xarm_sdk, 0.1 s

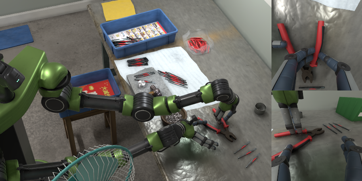R 718 429 35, 78 48 -40, 56 -82 12, 126, tips 0 -75 145, 12 74 147, -12 74 147. L 749 546 20, -5 -4 -100, 60 79 -6, 10, tips 0 13 144, 12 -12 146, -12 -16 146. Camera 922 -712 1481, -31 62 -72, 90 44 0
right.set_servo_cartesian([717.7, 428.6, 35.0, 162.9, -65.2, 50.1])
right.set_gripper_position(850)
right.move_thumb(0.0, -75.2, 145.4)
right.move_index(11.5, 73.7, 146.7)
right.move_middle(-11.5, 73.7, 146.7)
left.set_servo_cartesian([749.2, 546.5, 20.2, -176.5, -0.9, 142.7])
left.set_gripper_position(65)
left.move_thumb(0.0, 12.6, 144.5)
left.move_index(11.5, -12.3, 146.0)
left.move_middle(-11.5, -15.9, 145.9)

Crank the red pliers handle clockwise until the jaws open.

right.set_servo_cartesian([717.8, 428.7, 30.0, 161.2, -64.5, 51.7])
right.move_thumb(0.0, -76.8, 145.3)
right.move_index(11.5, 73.6, 146.8)
right.move_middle(-11.5, 73.6, 146.8)
left.set_servo_cartesian([761.2, 552.4, 18.8, -177.4, -0.5, 132.8])
left.set_gripper_position(0)
left.move_thumb(0.0, 2.5, 140.5)
left.move_index(11.5, 0.5, 141.1)
left.move_middle(-11.5, -6.8, 142.7)
